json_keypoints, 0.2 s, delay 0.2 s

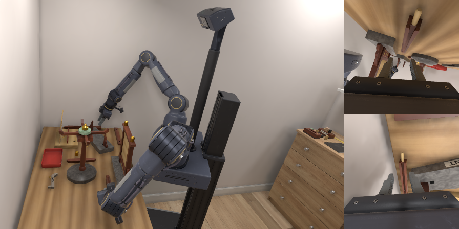R 544 -308 63, 38 -4 -92, -35 92 -19, 38. L 304 307 72, 21 -85 -48, 91 35 -23, 41. Base. Camera 169 1124 817, -6 -92 -39, -98 -2 20
{"right": {"points": [497.6, -302.7, 173.7, 553.9, -334.4, 68.5, 533.5, -281.3, 57.5]}, "left": {"points": [278.6, 409.5, 129.3, 331.4, 318.0, 64.7, 276.4, 296.5, 78.7]}, "base": [0.0, 0.0, 0.000]}

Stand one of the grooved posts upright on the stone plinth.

{"right": {"points": [503.3, -302.7, 140.2, 559.6, -334.4, 35.0, 539.2, -281.2, 24.0]}, "left": {"points": [278.6, 409.3, 129.4, 331.4, 317.9, 64.8, 276.4, 296.4, 78.8]}, "base": [-0.1, 0.0, 0.000]}
